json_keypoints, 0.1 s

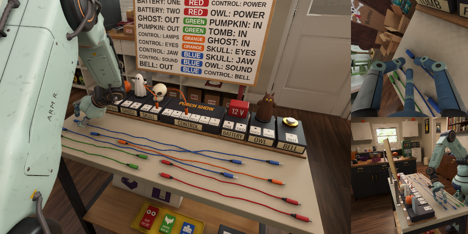R 439 361 36, 0 74 -67, -2 -67 -74, 22, tips 0 -19 147, 17 10 147, -17 10 147. Base. Camera -41 -224 491, 77 30 -56, 36 -93 0
{"arm": {"points": [439.2, 272.3, 116.7, 439.4, 375.6, 52.0, 438.7, 347.3, 20.7], "thumb": [0.0, -18.8, 146.5], "index": [16.6, 9.6, 146.9], "middle": [-16.7, 9.8, 146.8]}, "base": [0.0, 0.0, 0.000]}

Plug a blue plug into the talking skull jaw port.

{"arm": {"points": [439.1, 272.9, 115.3, 439.3, 376.1, 50.5, 438.7, 347.8, 19.1], "thumb": [0.0, -18.7, 146.5], "index": [16.5, 9.6, 146.9], "middle": [-16.7, 9.8, 146.9]}, "base": [0.0, -0.1, 0.000]}
